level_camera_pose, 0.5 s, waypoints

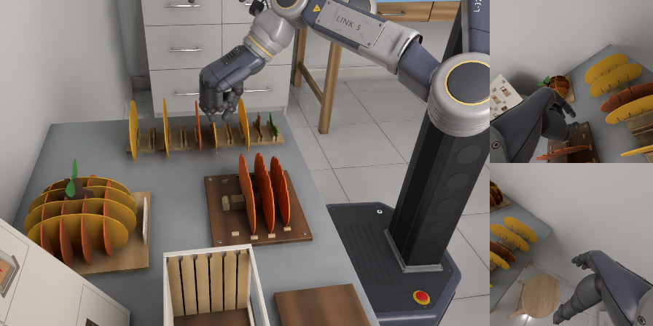R -59 287 1034, 0 100 0, -100 0 -8, 96, tips 15 -12 123, 21 106 124, 4 106 125, -13 107 122, -28 104 102. L -37 404 689, -6 100 -2, 95 6 31, 2, tips 15 -34 124, 16 -59 126, 7 -44 74, -10 -40 66, -21 -39 59. Base. Camera 539, 2 60 80, 100 -3 0
R485572509500600500400500492096t500500500i500500500m500500500r500500500l500500500 L491601422494600498595506531002t500500500i500500500m500500500r500500500l500500500 B500500500

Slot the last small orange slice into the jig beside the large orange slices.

L478603449494600499595506530002i500499499l500500499
